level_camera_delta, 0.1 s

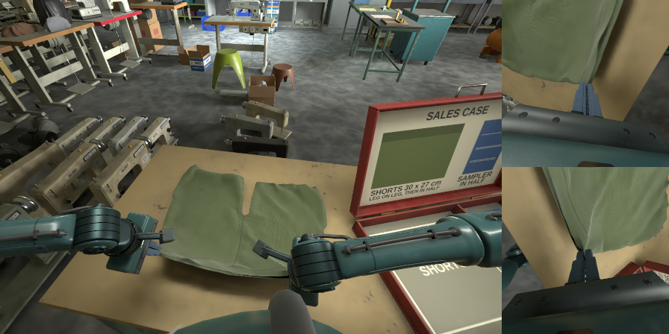R 105 518 221, 6 94 34, 17 -35 92, 4. L -234 518 276, 7 94 33, -17 34 -92, 2. Base. Head 8 42. Camera 650, 0 67 74, 100 0 0

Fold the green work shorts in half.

R496522477493500501496 L497521478494500502499 B500500500
